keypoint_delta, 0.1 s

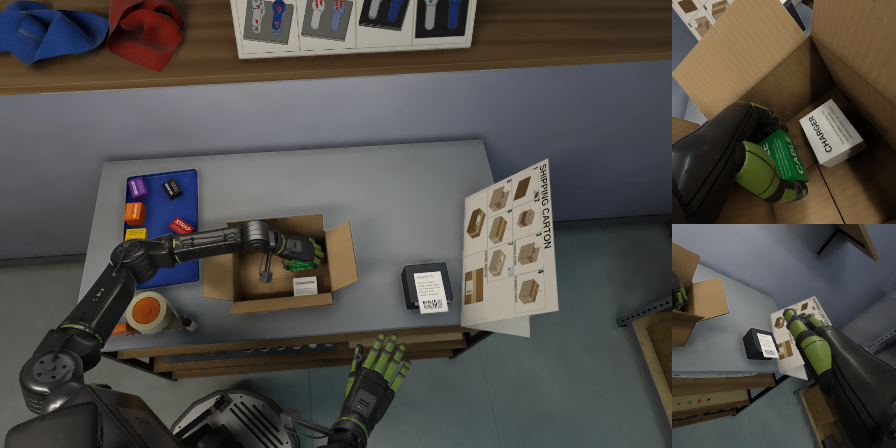R 69 940 104, 15 95 26, 46 -30 83, 30, tips 55 104 74, 27 144 97, 4 154 102, -18 145 97, -40 122 85. L -86 1190 449, 0 100 0, -99 0 -10, 67, tips 15 -4 125, 21 -86 125, 4 -86 125, -13 -86 122, -28 -84 109. Base. Camera 1237, 1 90 44, 100 -1 0

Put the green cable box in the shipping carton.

R500500500498501496502498504t500500500i500499500m500500500r501500500l500500499 L500519500516500503486500500t499485500i500508500m500504500r500502500l500500500 B500500500
